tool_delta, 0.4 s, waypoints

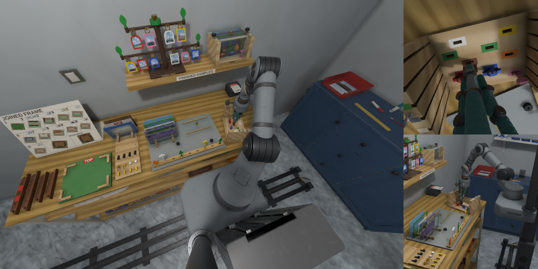R 248 782 633, -2 100 6, 54 6 -84, 19. Camera 863, 0 84 54, 100 0 0

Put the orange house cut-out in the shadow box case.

R476493410499499491509
